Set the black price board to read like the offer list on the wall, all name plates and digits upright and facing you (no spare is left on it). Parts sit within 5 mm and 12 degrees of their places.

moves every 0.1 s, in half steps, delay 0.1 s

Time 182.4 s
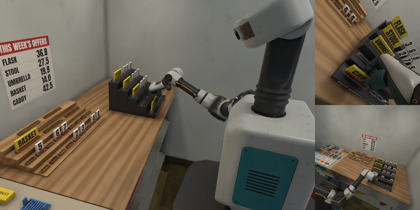C526 R507632530498598522402494520004t515535625i524554625m507554626r490543556l478542551e587604461

R499506494498500502500
R502506500489500504500
R503506505485500505500
R503502505487500504500
hold
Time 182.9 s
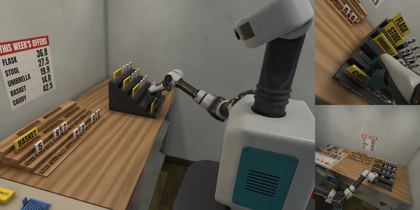C526 R507635530497599516402493520004t515535625i524554625m507554626r490543556l478542551e585605461

hold
hold
hold
R500498498t501509497i499497499m499495497
R500500498t500503499i500499499m500498499
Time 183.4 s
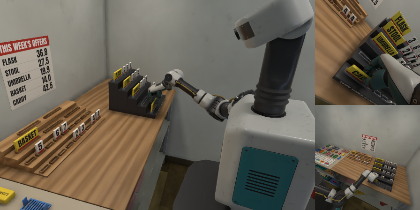C526 R507635530496599514402493520004t515535625i524554625m507554626r490543556l478542551e585604461

Rt500499500i500501500m500501500
R503494496t500497500i500503500m500503500
R503484496t500495500i500505500m500505500
R501472494t500493500i500508500m500510500r500499502l500499504
R494454489502500500500t500497500m500508500r500498506l500499503
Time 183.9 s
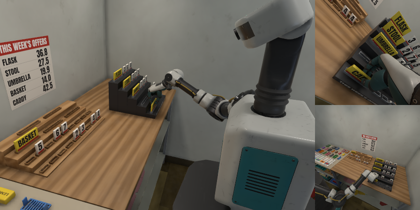C526 R507634530496599514402494520010t515532625i524557625m507557626r490543556l478542551e584604461

R484444479506500501500m499504500r500499504l501498506
R463440457510500502500i499501500l501499503
R441446434514502503500r500500502l500500503
R419458422516502503500t500501500l500500502
R406468426516504503500r500500502
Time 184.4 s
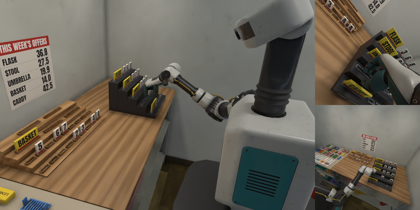C526 R500623523496598520402492520020t515529625i524564625m506564626r490541561l478540557e583605461

R393484439514504503500r500500502
R385496450510504500500r500500502l501500501
R381508460r500500502
R381514462503502496500l501500501
R382516458503502496500r500499501
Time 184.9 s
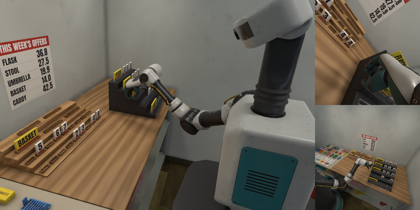C526 R472621509496596529403489522019t515530625i523564625m506564626r490541565l479539559e553616448

R386514448503502496500r500499501
R389512441503502496500
R394514437
R394518435502500498500
R398522436502500498500
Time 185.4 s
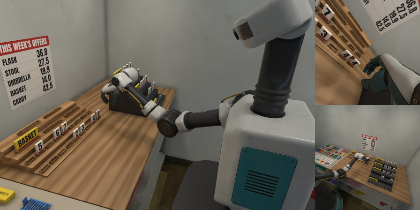C526 R444625496499595530403492523019t515530625i523564625m506564626r490540566l479539559e526611431

R407528440502502498500
R426532450502502498500
R455532469
R480526486
R499516496
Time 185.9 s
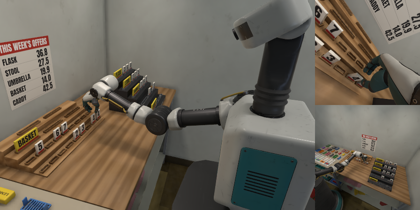C526 R426633485501595531403493524019t515530625i523564625m506564626r490540566l479539559e513601421

hold
R503498496
hold
hold
R501506496
R501518496t500506499i500496500m500494499
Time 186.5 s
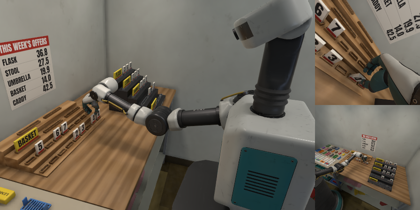C526 R425635485501595531403493524019t515530625i523564625m506564626r490540566l479539559e513602420

R503526496
R503522496t500505500i500496500m500495500
R503514496t500503500i500495500m500496500
R500506498t500503500m500496500
Ri500495500m500495500
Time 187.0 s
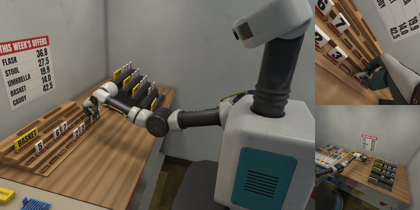C526 R426640485501595531403493524007t515536624i523558625m506557625r490540566l479539559e514603420

Rt500499500i500495500m500501500
R503496496t500502499i500499499m500499499
Rt500507498i499499499m500497498r500500499l500500499
R503486496t501512496i499497498m500495498r500500497l500500497
R502470498t501513496i499495498m500494497
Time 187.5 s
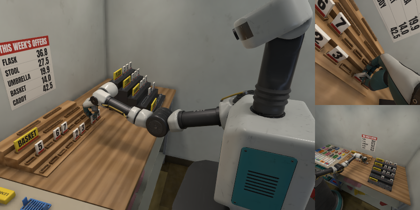C526 R426641485501595531403493524005t515536624i523556625m506556625r490540565l479539559e514603420

R506442499r500500497l501500497
R515420505t501511497r500500497
R538408515498500500500l501501498
R564412530496500497500r500500497l500500498
R588428543494498497500
